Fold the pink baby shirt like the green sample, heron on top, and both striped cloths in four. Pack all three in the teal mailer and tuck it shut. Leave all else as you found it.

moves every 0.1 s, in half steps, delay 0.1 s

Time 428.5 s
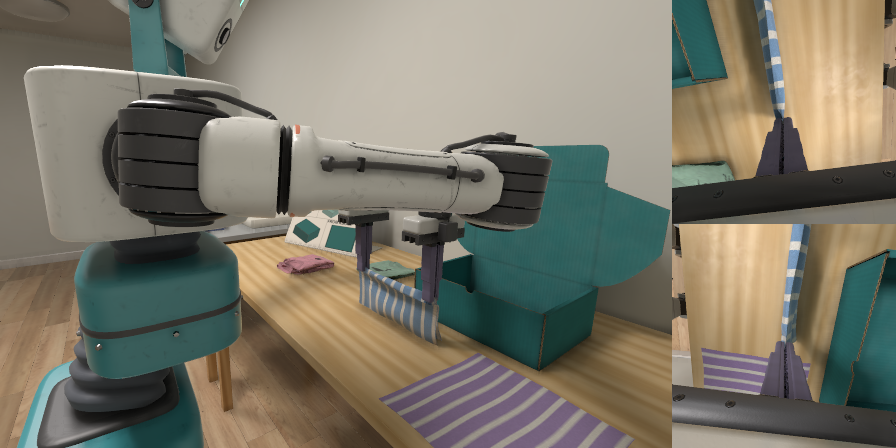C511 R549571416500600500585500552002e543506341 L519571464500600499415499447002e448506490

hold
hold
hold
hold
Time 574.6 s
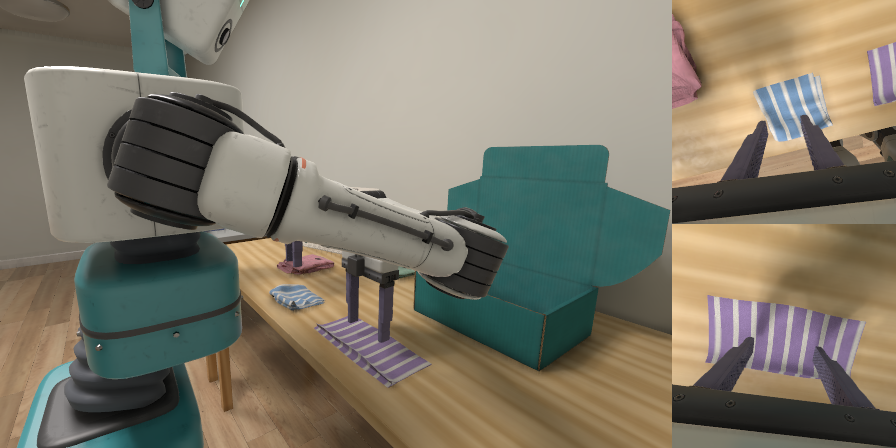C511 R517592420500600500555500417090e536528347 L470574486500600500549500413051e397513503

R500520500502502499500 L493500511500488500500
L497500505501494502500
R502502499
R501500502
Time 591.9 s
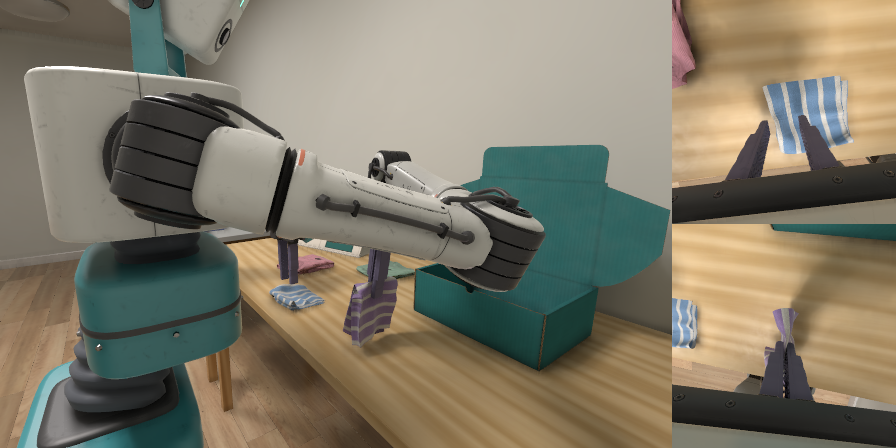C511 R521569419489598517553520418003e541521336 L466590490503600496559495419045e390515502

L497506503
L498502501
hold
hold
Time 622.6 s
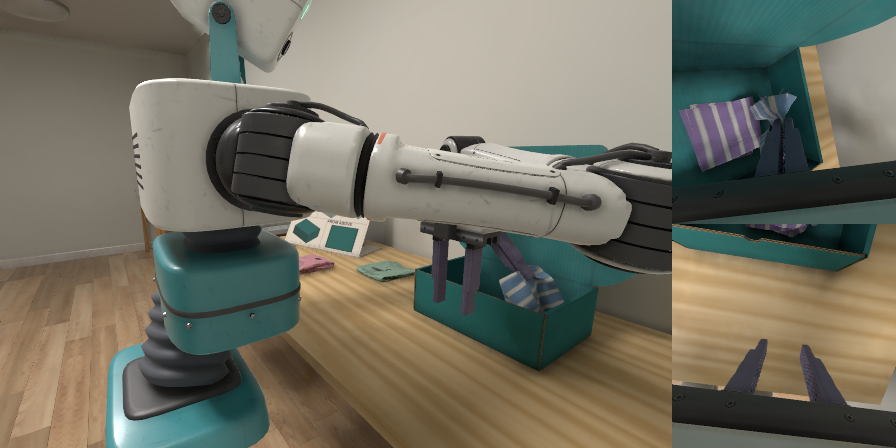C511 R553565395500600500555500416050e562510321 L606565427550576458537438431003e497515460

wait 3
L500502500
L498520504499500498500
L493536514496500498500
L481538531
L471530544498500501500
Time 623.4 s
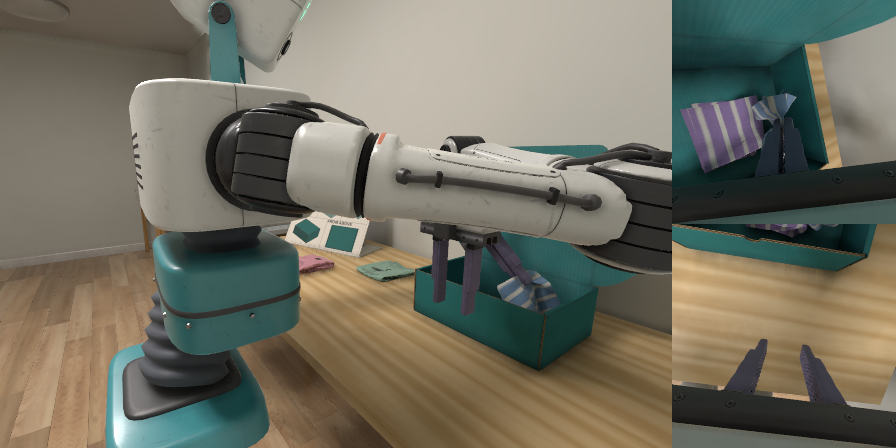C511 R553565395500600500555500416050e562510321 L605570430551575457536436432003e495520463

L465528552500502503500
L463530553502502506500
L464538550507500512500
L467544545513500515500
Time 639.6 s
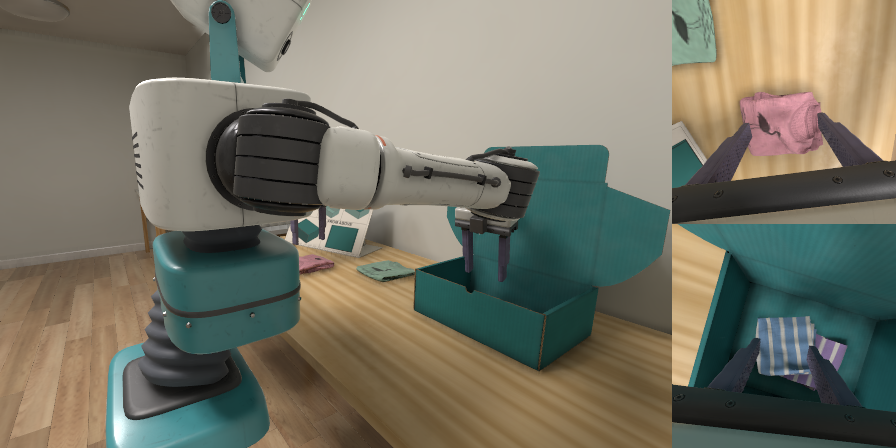C511 R593568451515597518565503424071e558507368 L478572542500600500422500438100e408506515

R487456472494514508500
R491466476495510507500
R493480485497506503500
R496492493
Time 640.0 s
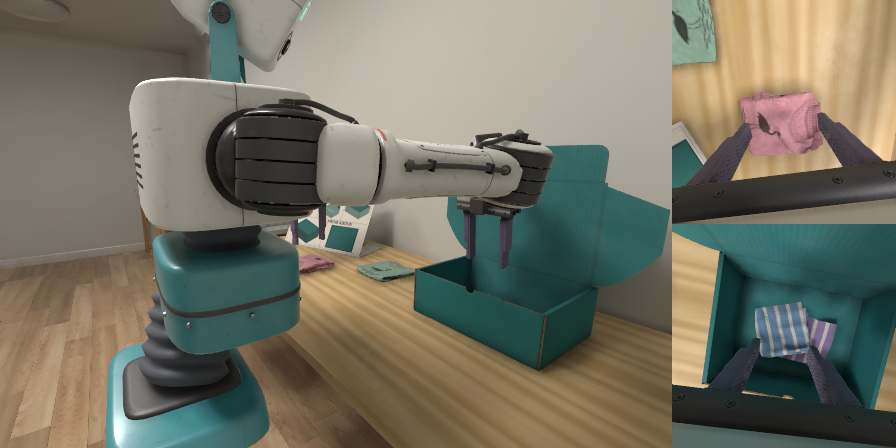C511 R591560446513598513558504419071e559503366 L478572542500600500422500438100e408506515

R499498498498500501500
hold
hold
R497500497 L498500501500496500500
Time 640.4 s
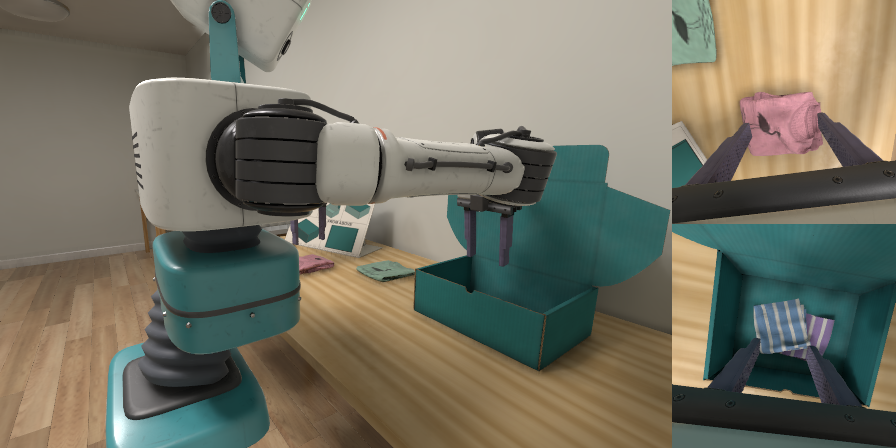C511 R590559445512598512557503418071e559503365 L478572542500600500422500438100e408506515

R495498491 L498502504500490500500
R492498481500502503500 L498506507500480500500
R488496473499502506494 L499508508500472500495
R484496471499500506500 L498508510500470500500
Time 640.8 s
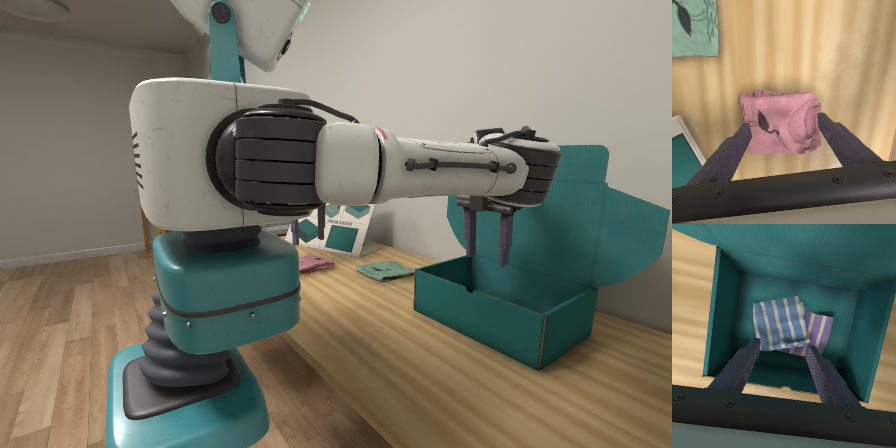C511 R589558442512599512557503418071e560503363 L478573543500600500427500432100e408506515

R484496471498500504500 L496510508500468500500
R484498471498500504500 L496510508502468499500
R484498471499500506496 L498510510502470499500
R484498471 L496508508500470500500
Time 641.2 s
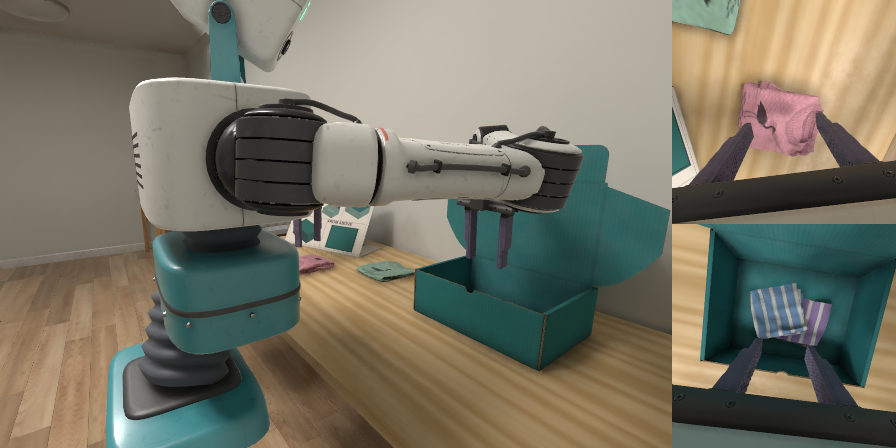C511 R585558435508599512556505418061e562504355 L477575545500600500448500415095e408507515

R483500473498500504500 L496508508500468500494
R481500474499502506500 L496510508500468500500
R481500474 L496510508500470500500
R484502474501500504500 L497510505500470500500
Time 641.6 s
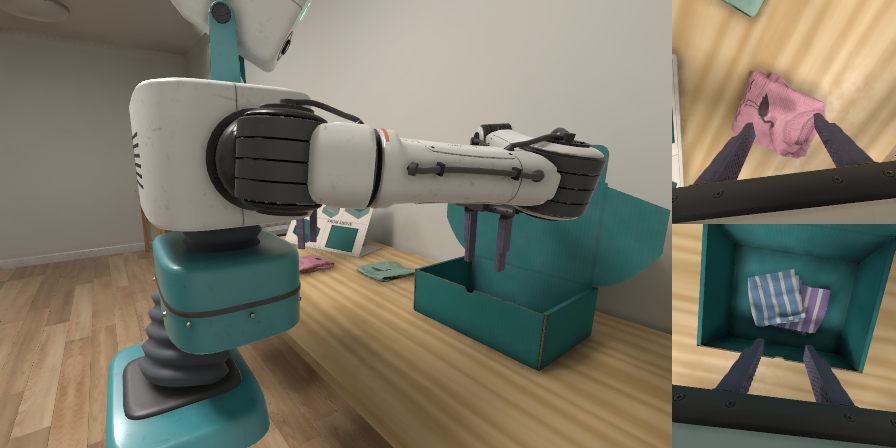C511 R581557429505599512556507417061e564505348 L476577547500600500470500405089e408508515

R484502477499500506495 L497510505501468502496
R484502477 L497508505501468502500
R484502477500500503500 L497508505500468500500
R484504477501500504500 L495510507500468500500
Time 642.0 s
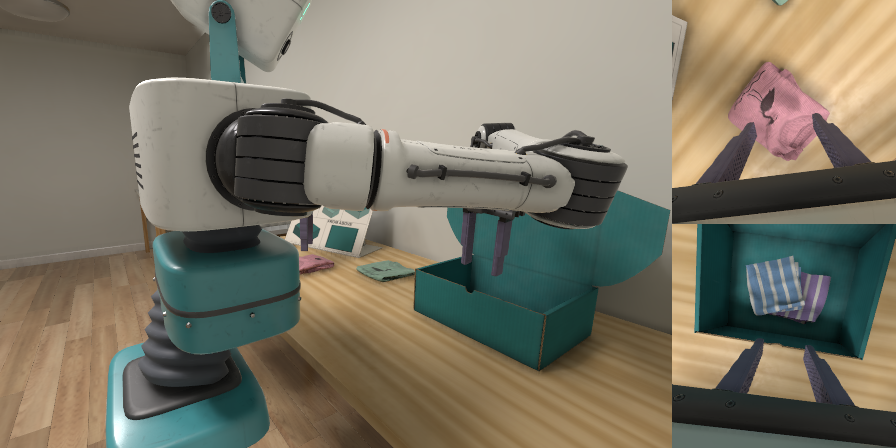C511 R578558424503599512555508417061e564506343 L475579548500600500494500400085e409508515

R484506477499502506500 L497510505500468500500
R481506477499502506500 L499510506500470500500
R481506477501500504495 L499512506502470499500
R478508476503500503500 L498512504502470499500
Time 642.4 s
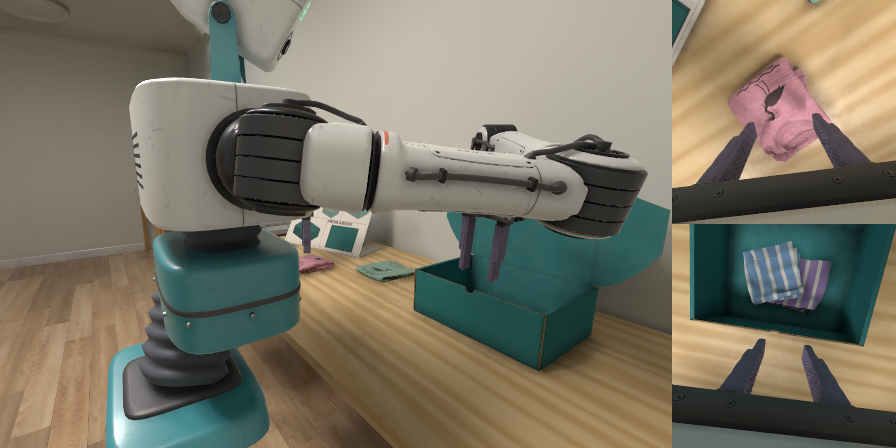C511 R574559419499599512554511417051e564508337 L475582550500600500519500402085e409509514

R477510475503500503500 L495512504500470500495
R474512472503500503500 L495514504500470500500
R470516470504500505500 L500518503500470500500
R461530465504500505500 L500522503500472500500
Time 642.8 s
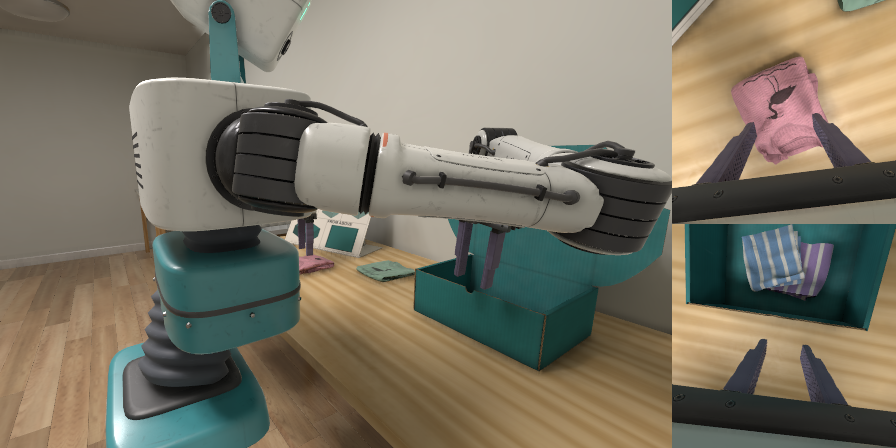C511 R568561413497599515554514417051e563510329 L474585551500600500541500409085e409510514

R457542463503500503495 L498524501500474500500
R464538472503498503500 L498518501500482500500
R478524482 L498512501500490500500
R490512490 L498506501500494500500
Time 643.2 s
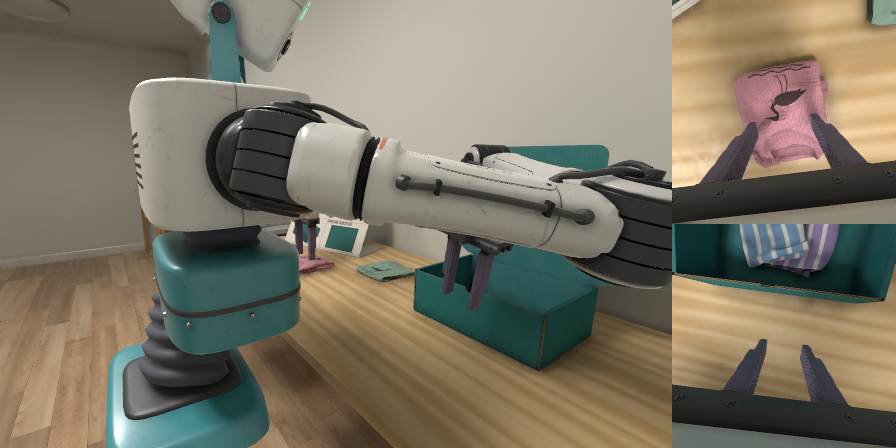C511 R560569407495598517554517418051e562514320 L474589551500600500556500417080e409511514

L500502500
hold
hold
hold
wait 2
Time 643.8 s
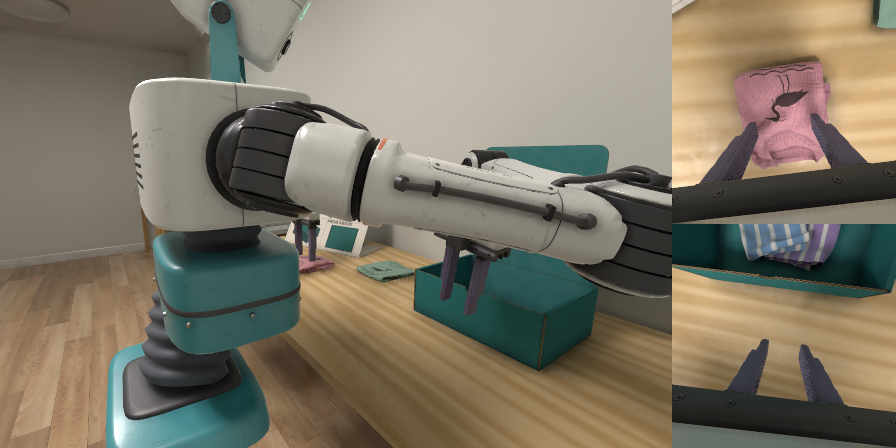C511 R559570406495598517554517418046e561514320 L474590551500600500558500418080e409511514

L500502500
L500506500
L500510500
L500512500
L500512500
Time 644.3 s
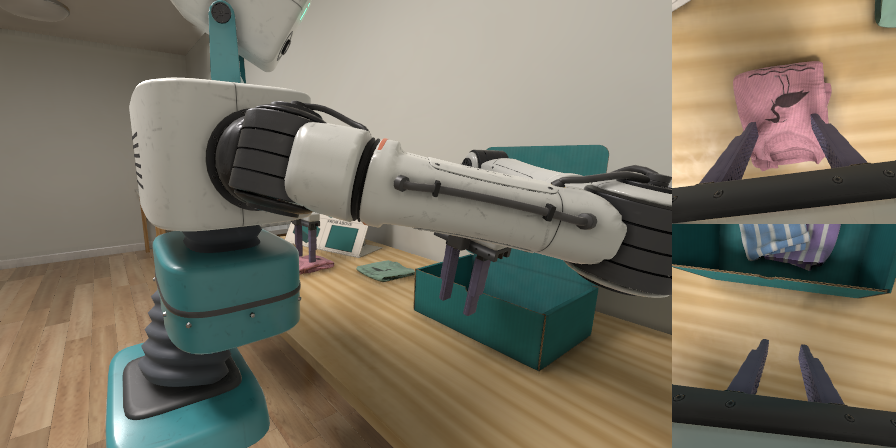C511 R559570406495598517554517418046e561514320 L474591551500600500558500418080e410512514

L498510501
L498510501
L500512500
L500512500
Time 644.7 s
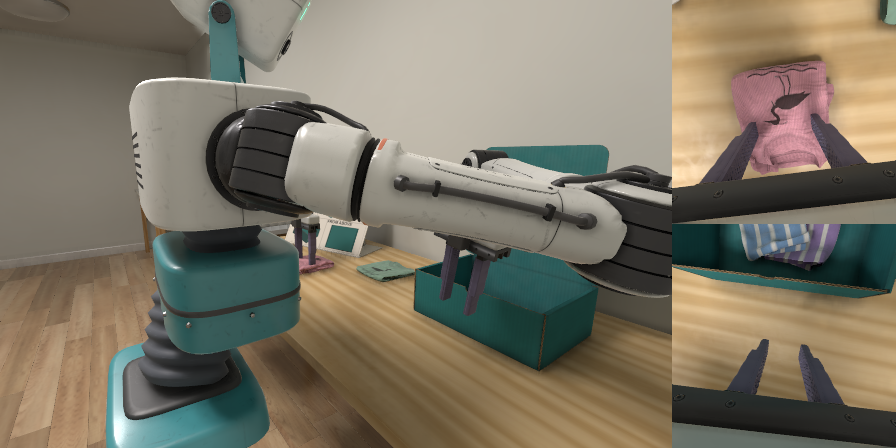C511 R559570406495598517554517418046e561514320 L474594551500600500558500418080e410513514

L500512500
L500512500
L500512500500502500500
L500514500
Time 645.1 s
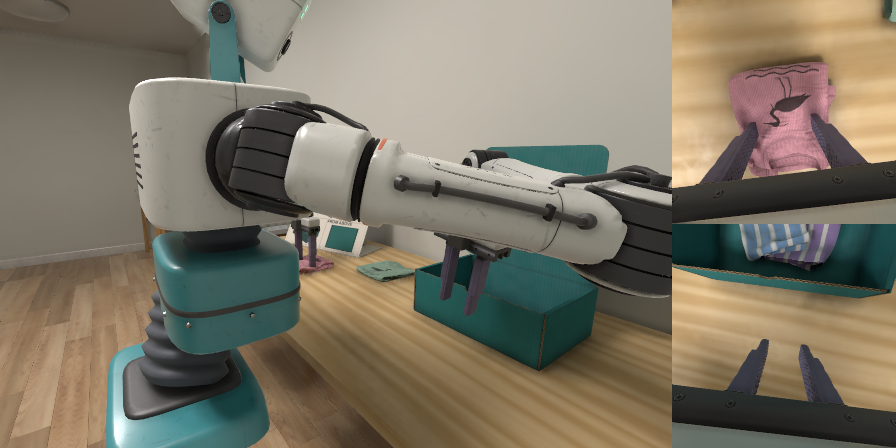C511 R559570406495598517554517418046e561514320 L474596551500600500557500418081e410513514

L500516500
L500500500500500500500
hold
hold
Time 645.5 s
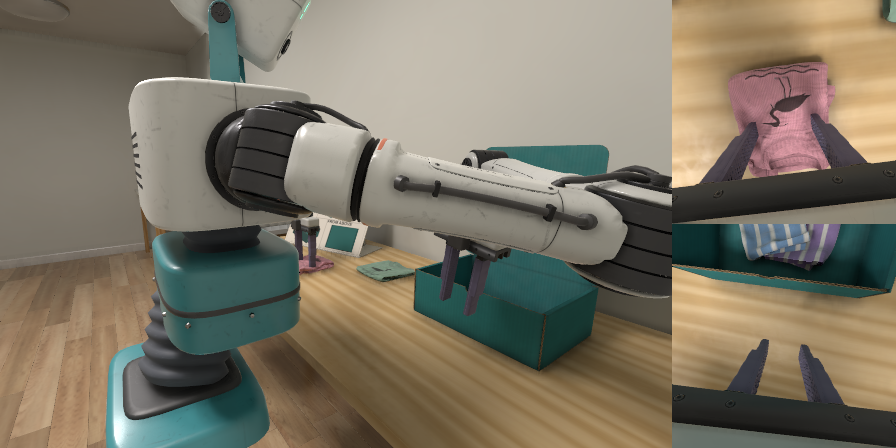C511 R559570406495598517554517418046e561514320 L474596551501600499557499418081e410513514

hold
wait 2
L500504497501500502500
L504504489
L506504479
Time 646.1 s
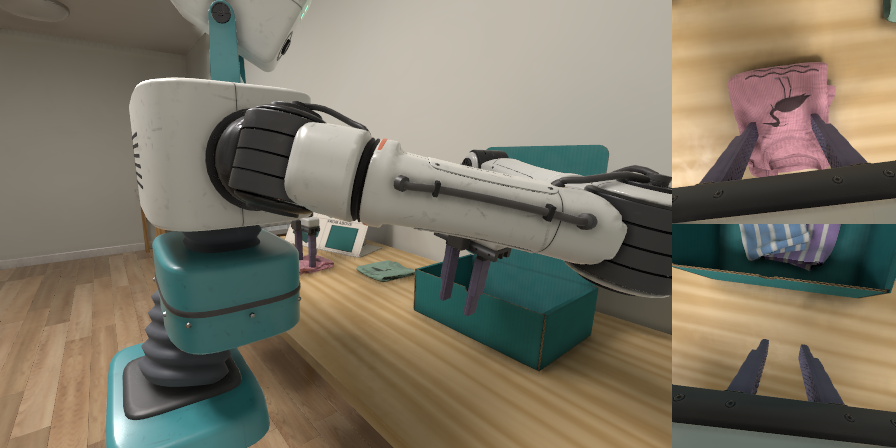C511 R559570406495598517554517418046e561514320 L474596551501600500557500418080e410513514

L509506470
L511506463501502502500
L511504460
L513504459
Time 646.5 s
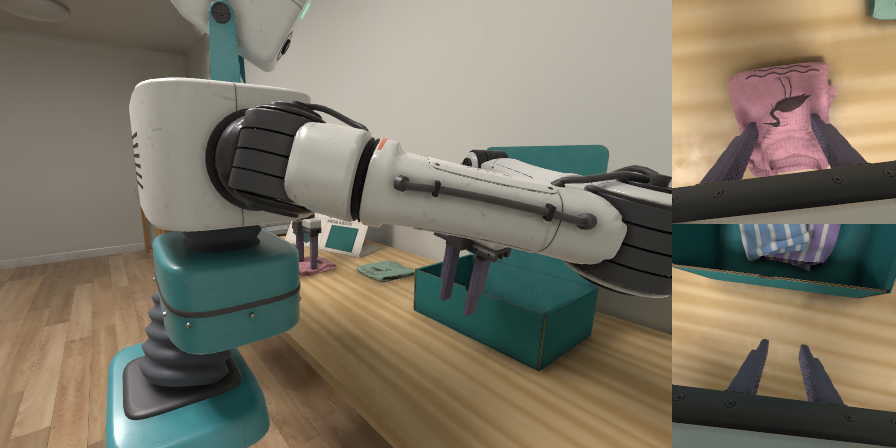C511 R559570406495598517554517418046e561514320 L476596544501600501557500418080e409513514

L511506460
L511504460
L509504464500502503500
L507506471
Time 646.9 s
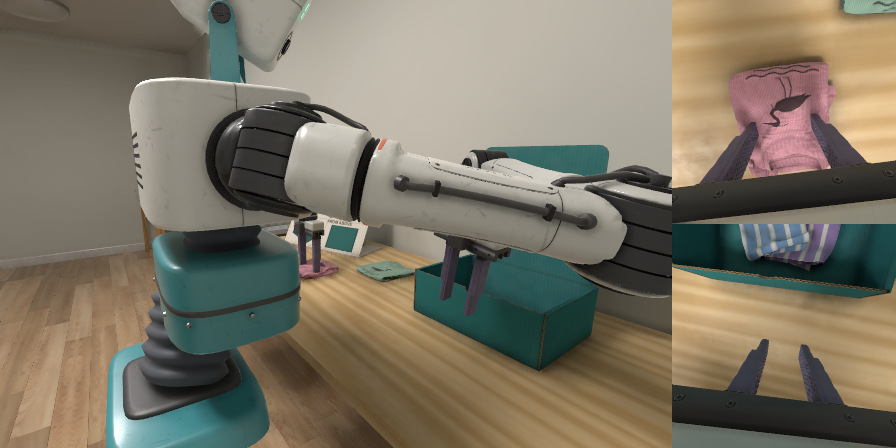C511 R559570406495598517554517418046e561514320 L479596537501600501557500418080e408513514

hold
L499504493
hold
hold
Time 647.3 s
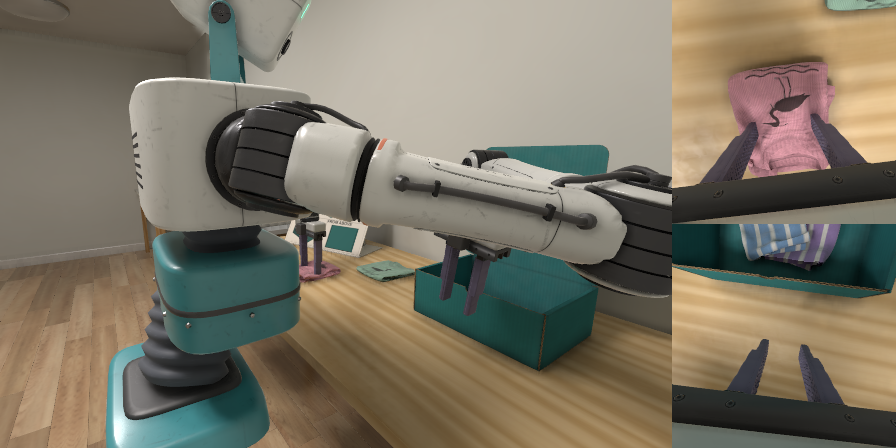C511 R559570406495598517554517418046e561514320 L480596533500600501556501417080e409513514

L500506497
L502504490
L506504479
L514504460
L520504445498502501500
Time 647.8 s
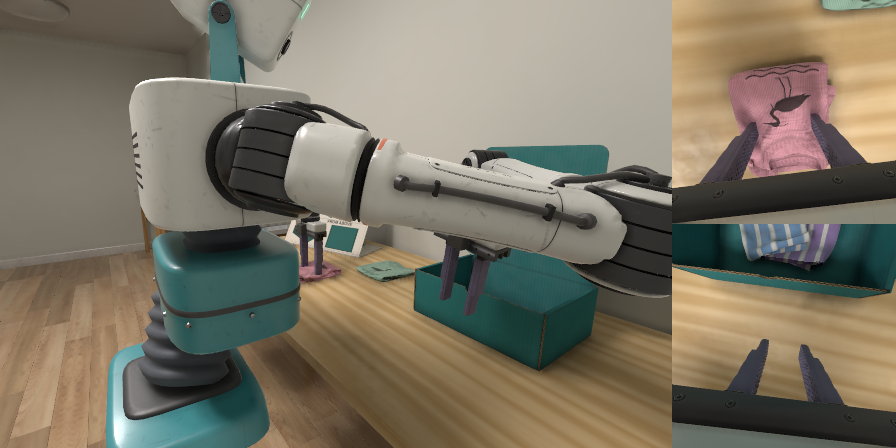C511 R559570406495598517554517418046e561514320 L481596530500600501556501417080e409514514

L523504440
L525504439
L525504439
L526504440498502501500
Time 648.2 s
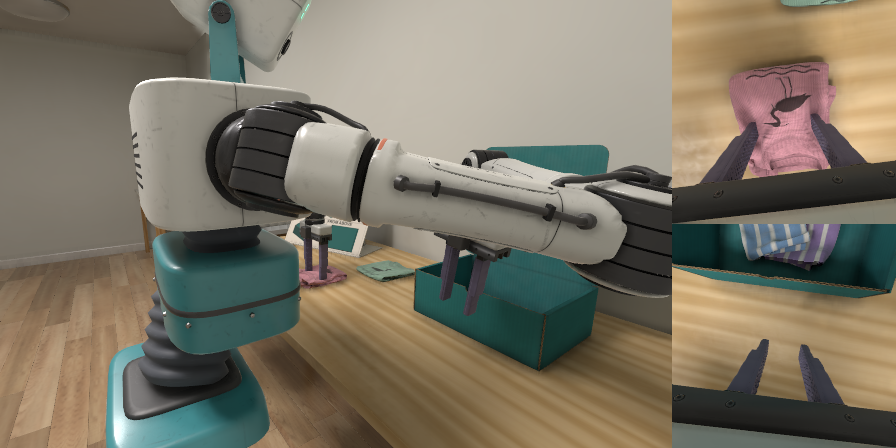C511 R559570406495598517554517418046e561514320 L486596518500600500555501417080e413516514

L526504440
L527504442
L528504443
L530504442
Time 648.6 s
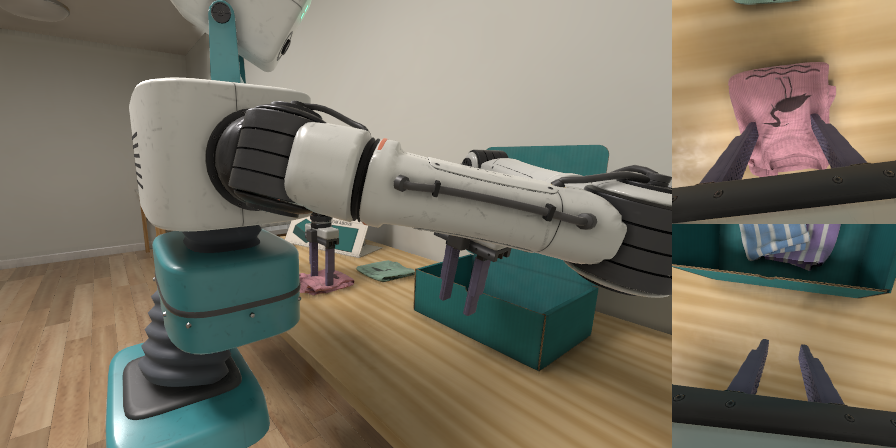C511 R559570406495598517554517418046e561514320 L491596505499600500555500416080e419519514

L532502441
L531502443
L531504443
L531504443
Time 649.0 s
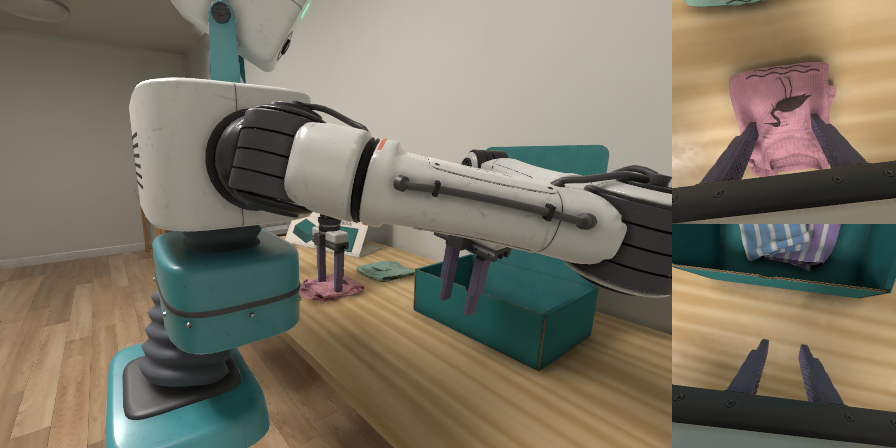C511 R559570406495598517554517418046e561514320 L497596494499600500555500416080e425522513

L530504442
L530504442
L533504442
L533504445
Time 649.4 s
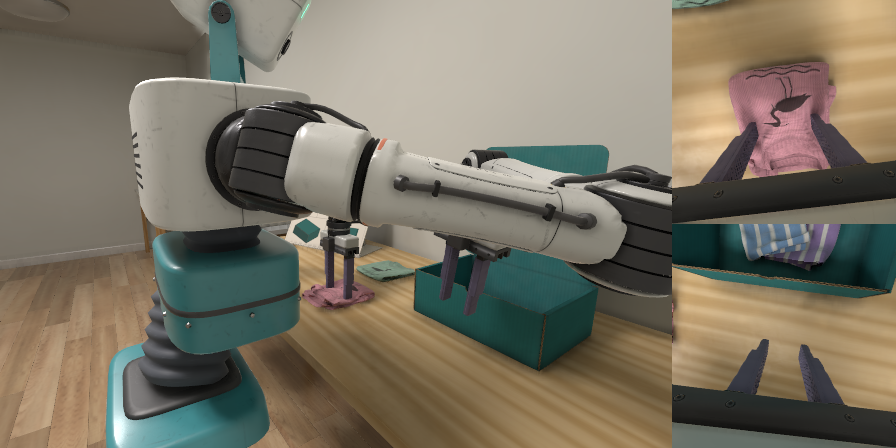C511 R559570406495598517554517418046e561514320 L504596480499600500555500416080e437527510

L533502445
L531502443
L533504445
L534504444
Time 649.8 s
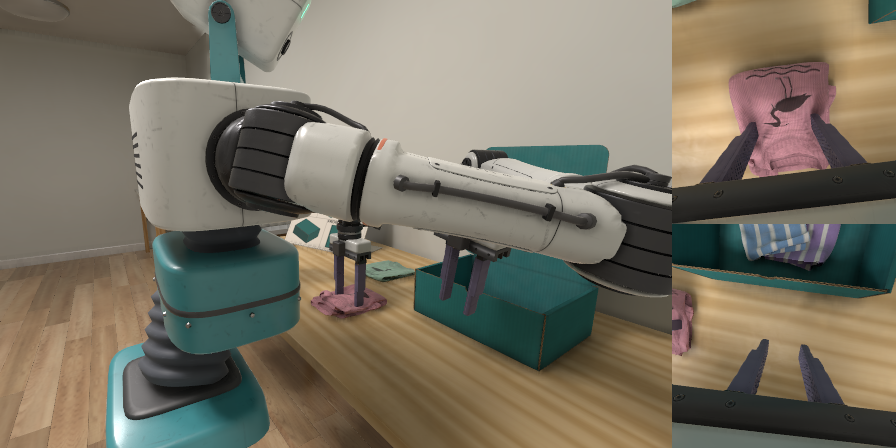C511 R559570406495598517554517418046e561514320 L511596468499600500555500416080e448531506

L534502444
L533504445
L535504445
L535502445
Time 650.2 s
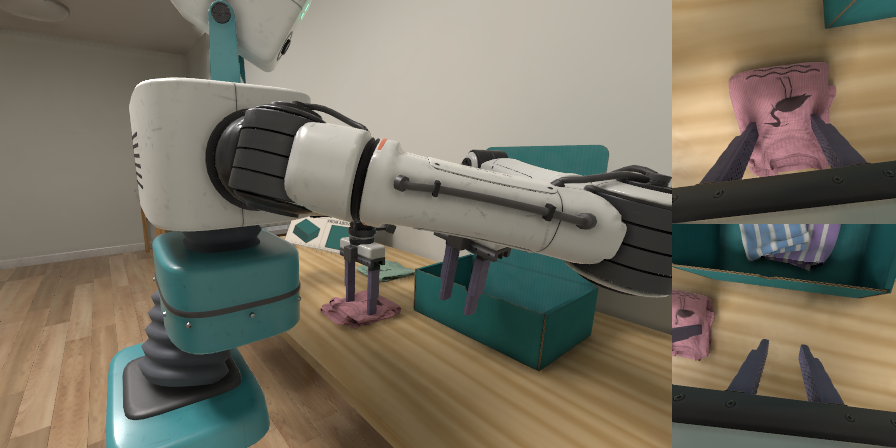C511 R559570406495598517554517418046e561514320 L518596456499600500555500416080e459533499

L534502447
L532504448
L525504461
L517502476
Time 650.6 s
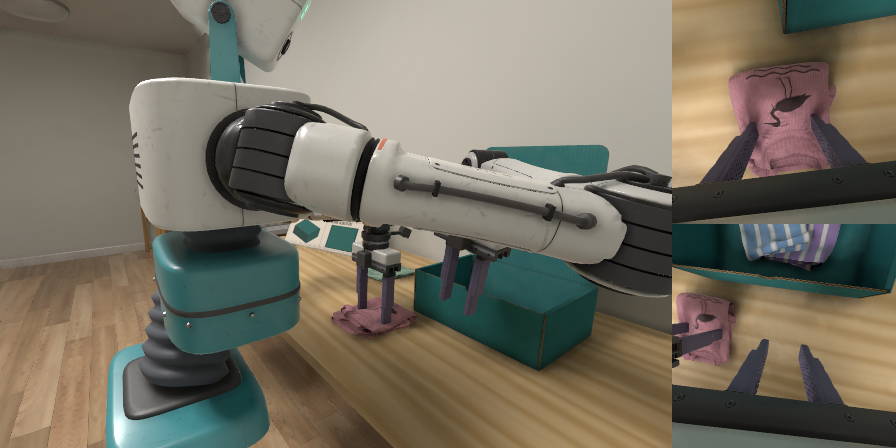C511 R559570406495598517554517418046e561514320 L525596445499600499555500416080e469534492

L508502488
hold
hold
hold
hold
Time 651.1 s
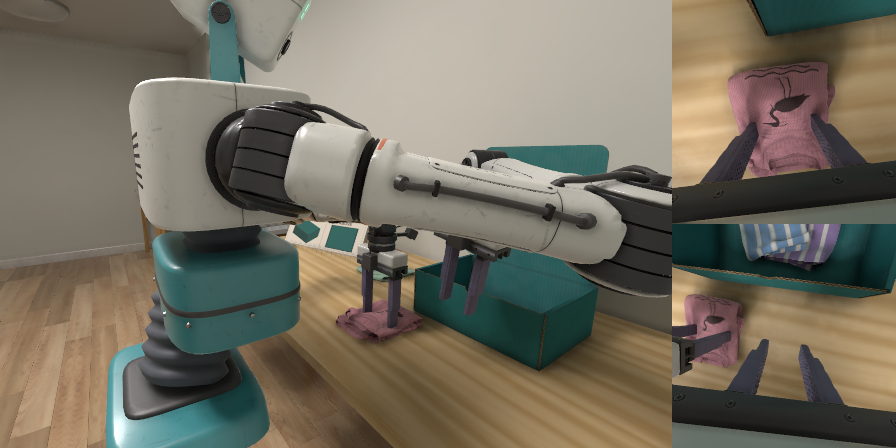C511 R559570406495598517554517418046e561514320 L527596443499600500555500416080e470534491

R494504502 L500494500502500499500
R487512506 L498486501500500497492
R476520515 L498476504499500496500
R465526523 L495468507499500493490
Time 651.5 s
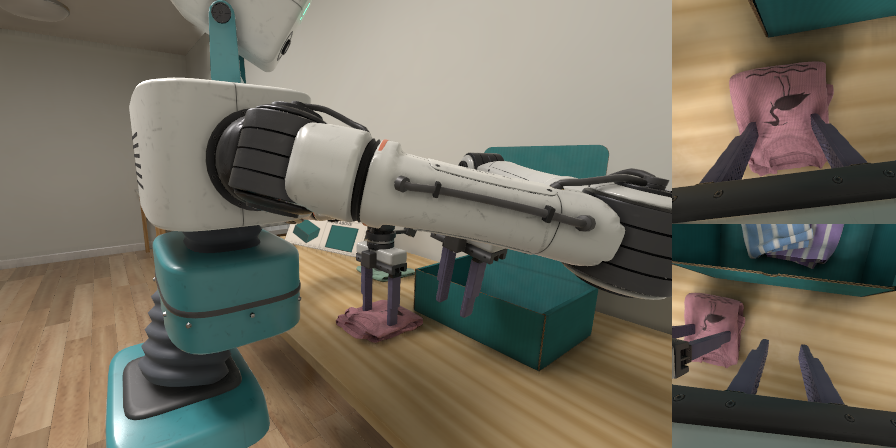C511 R556572408495598517554517418046e561516321 L527593443501600499555499416073e469533492

R462526529503500500500 L490472510498502491494
R461522532 L486482514495502494488
R462520536503500500500 L484488518492500494500
R462522539503500500500 L482490522492500494492
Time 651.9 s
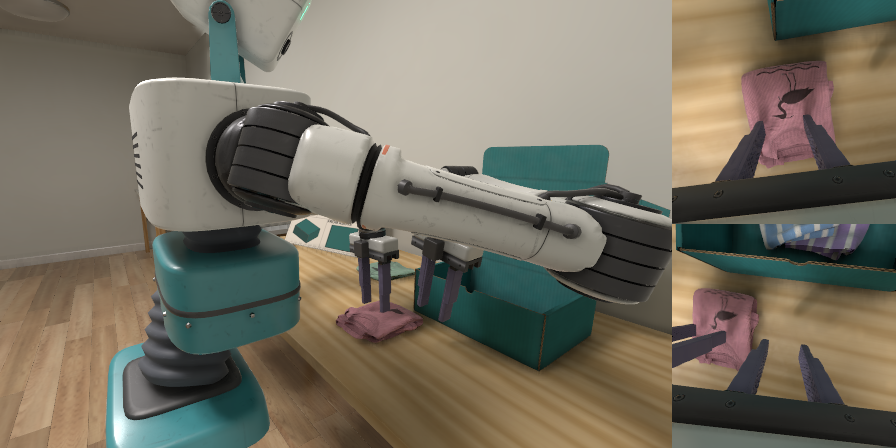C511 R548577415495598519554519418046e562520328 L524588446508600496554492416058e463532498

R464522538503500500500 L482494522492500494500
R465522536503500500494 L485496520492500491494
R464524535504500502500 L485500517494500492500
R465526533 L486504514493500495500
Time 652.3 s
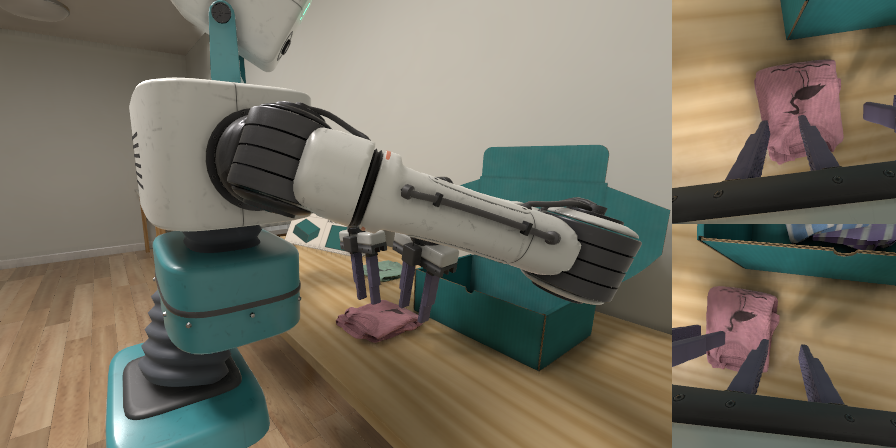C511 R540583423494598521554521418045e561524336 L520587451514599490553484417044e453532503

R468530531 L489514512493500495500
R470532530 L490520510495500494496
R476526522 L494518508496500495500
R487516513 L498512504
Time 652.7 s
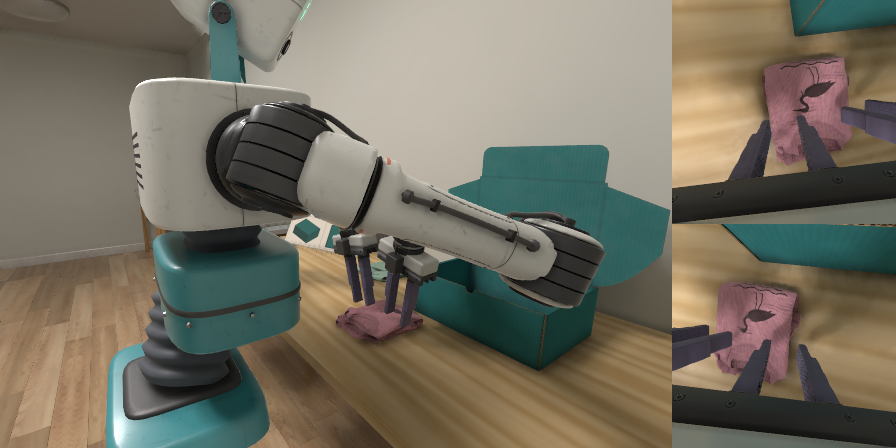C511 R534589430494598521554521419040e559528343 L518590453517597486552479417040e446533505

L498506501
R498502501
hold
hold
R500508500503500500500 L500506500499500498500
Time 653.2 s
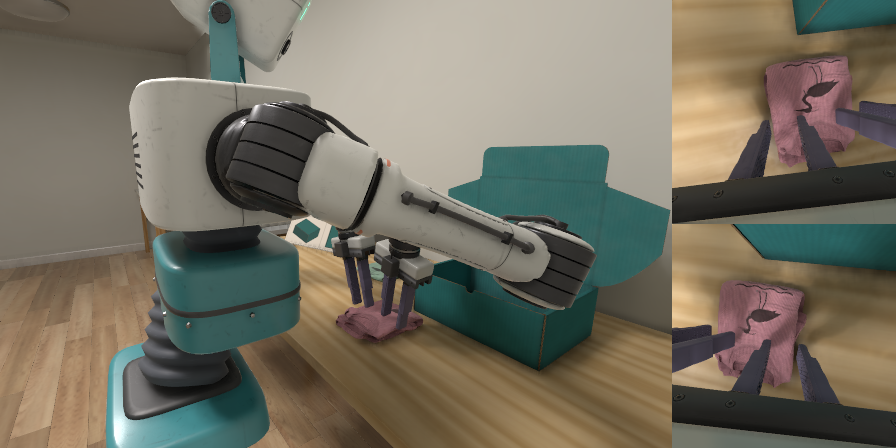C511 R533590430494598521554521419040e558529344 L518591453517597486552479417040e445534505

R498516501 L500512500
R498518501 L500516500
R500516503 L502514499
R498510501 L502508499
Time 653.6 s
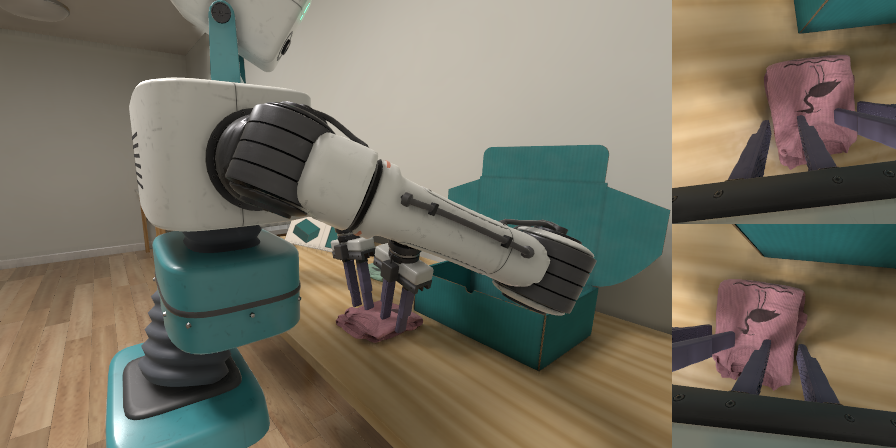C511 R533593430494597522554522419040e558530343 L518594453518597485552478418040e444535505

hold
R500500500
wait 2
R500502500500502500500 L500502500
R500504500 L500504500
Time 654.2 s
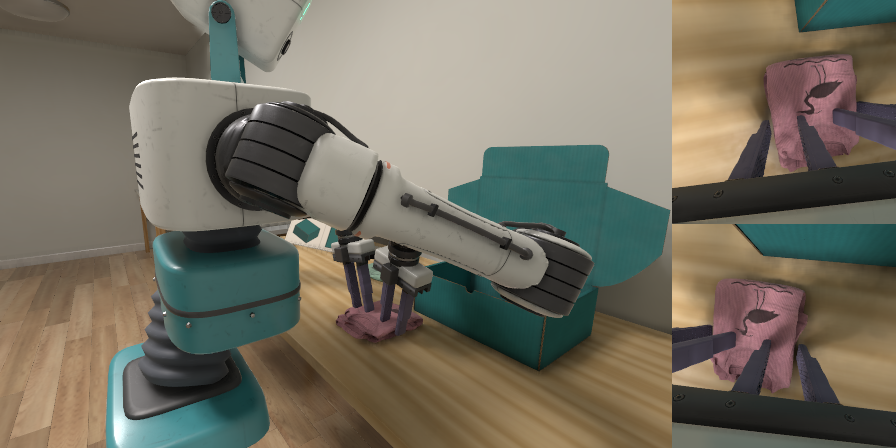C511 R533594431494597523553522418040e558531343 L518594453518597485552478418040e444535505

R500508500 L498508501
R500510500 L498510501
R500512500 L500510500
R500512500 L500510500
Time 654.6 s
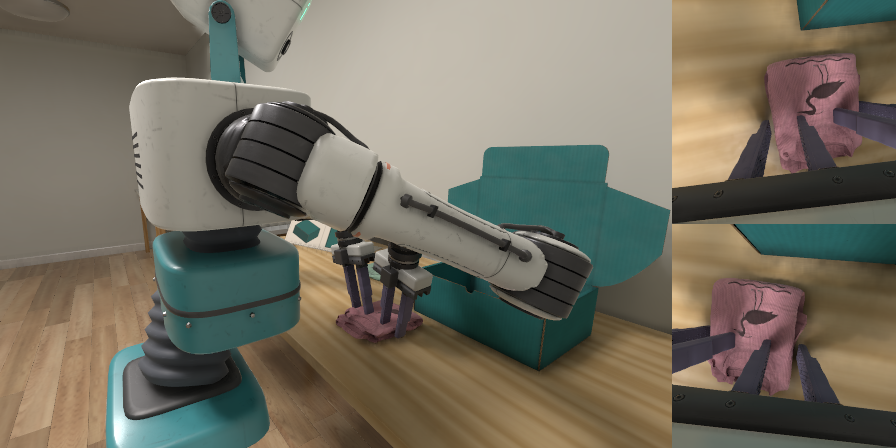C511 R533596431494597523553522418040e557532343 L518596453518597485552478418040e444536505

R500510500 L500510500
R502510499 L500510500501498502500
R500500500 L500500500500500500500
hold
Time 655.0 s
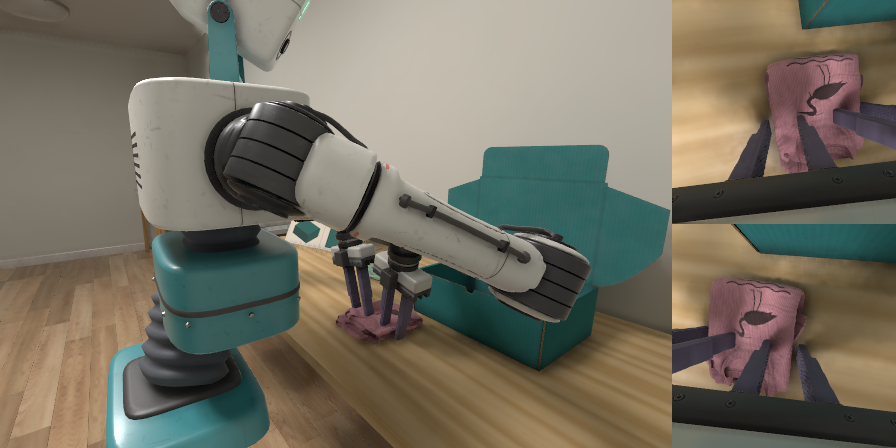C511 R533597431494597523553522418040e557532343 L518597453518597486553479418040e444536504

hold
hold
hold
hold
R500502500 L500502500501498502500
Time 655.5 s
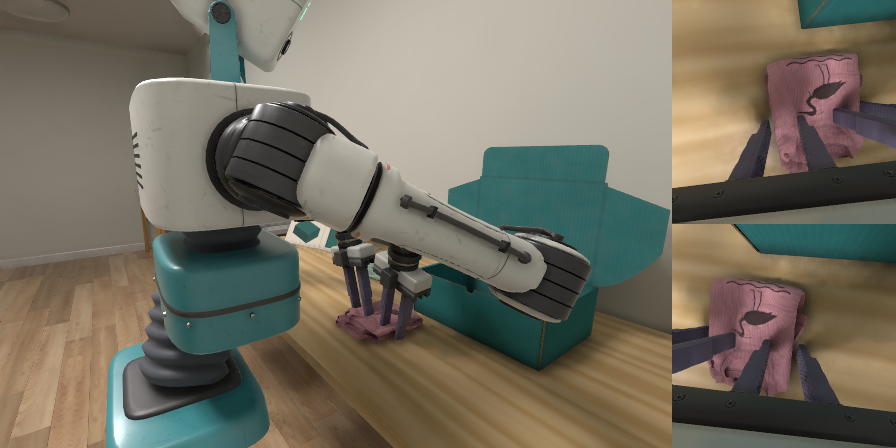C511 R533596431494597523553522418040e557532343 L518597453518597485552478418040e444536505

R500504500497500500500
R501506502
R501504502499498498500 L500504500
hold
